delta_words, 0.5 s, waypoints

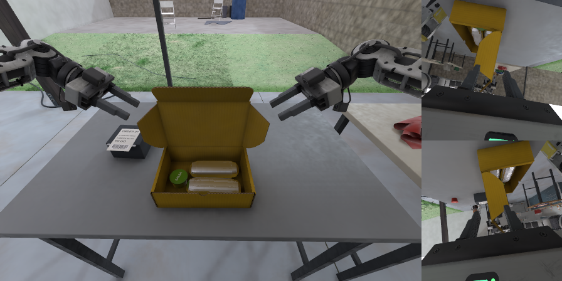R 181 234 384, -82 57 -6, 9 2 -100, 52. L -217 234 388, 82 57 -8, 11 -2 99, 51. Base. Head 0 42. Camera 464, 0 67 74, 100 0 0

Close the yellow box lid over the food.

R right 5 down 4 away 15 tipaway 1 ccw 14 tipleft 4 close 1 L left 5 down 3 away 15 tipaway 1 cw 14 tipright 4 B500500500
